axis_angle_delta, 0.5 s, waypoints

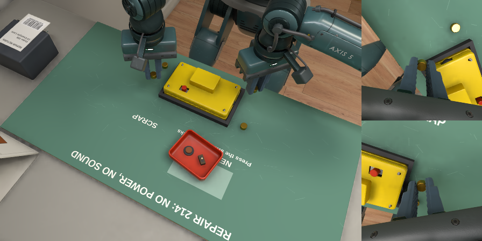R 406 -119 75, 0 0 -100, 53 -85 0, 14. L 334 112 76, 0 0 -100, 74 -68 0, 15. Base. Camera 756 134 617, -43 -22 -88, -46 89 0

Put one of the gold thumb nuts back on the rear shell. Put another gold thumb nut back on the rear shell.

right position: -0.1 4.0 1.1; rotation: 0.00 0.00 1.00 27.8; gripper: 0.0
left position: 0.0 -4.0 1.0; rotation: 0.00 0.01 1.00 26.0; gripper: 0.0
base: 0.0 0.0 0.0
